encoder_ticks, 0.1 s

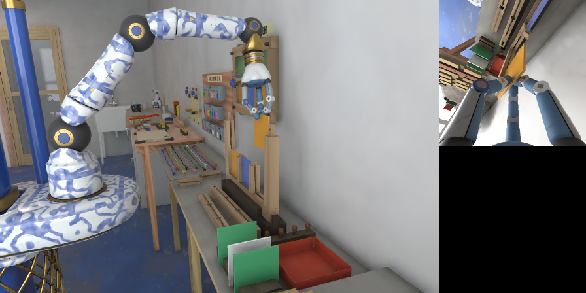R joints 4 32 1 63 -15 83 -2, 595 -101 1151, 0 -25 -97, 100 0 0, 0, tips 0 -9 146, 5 4 146, -5 4 144. Torso joints 566. Base. Camera 231 -914 1263, 27 94 -22, 96 -29 -4
2099,2417,2055,2770,1878,2997,2021,0,0,-9,146,5,4,146,-5,4,144,566,0,0,2048

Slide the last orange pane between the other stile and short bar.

2117,2419,2085,2838,1859,2930,2050,35,1,21,124,-22,-20,118,20,-18,118,566,0,0,2048
